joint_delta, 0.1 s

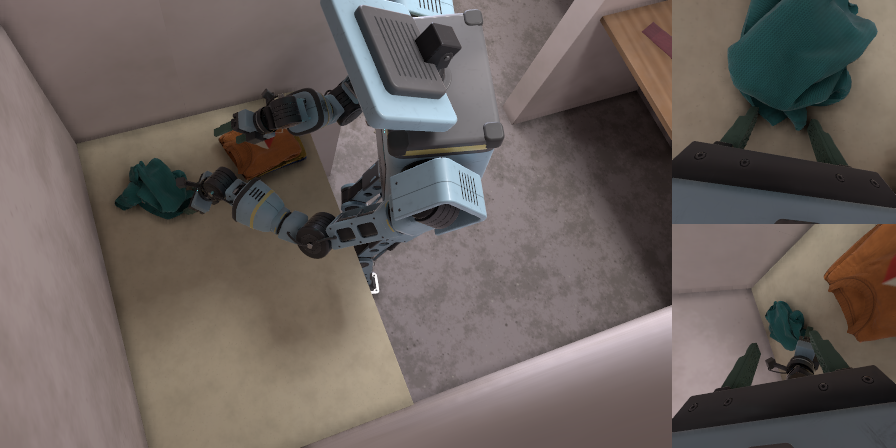R joints 29 -7 -34 116 -24 -98 -70, 477 -63 228, 72 -7 -69, -69 -11 -71, 70. L joints 50 1 -46 56 19 -59 21, 599 34 16, 47 -16 -87, -32 -95 0, 70. Torso joints 511. Base. Camera 389 750 1670, -12 -35 -93, -99 6 11

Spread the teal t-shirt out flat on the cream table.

L500499500495500504499500
